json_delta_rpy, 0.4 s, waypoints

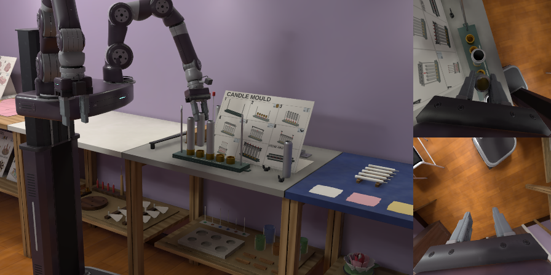R 300 -388 315, 0 0 -100, 42 91 0, 47. L 364 325 182, 32 -25 -91, -60 -80 1, 31. Base. Camera 1227 -1514 649, -40 88 -26, 91 42 1

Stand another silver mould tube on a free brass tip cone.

{"right": {"position": {"x": -0.2, "y": 0.1, "z": -0.2}, "rotation": {"roll": 0.1, "pitch": 0.0, "yaw": 0.0}}, "left": {"position": {"x": 1.8, "y": -11.5, "z": -9.7}, "rotation": {"roll": -0.2, "pitch": -0.9, "yaw": -3.0}, "grip": 0.23}}
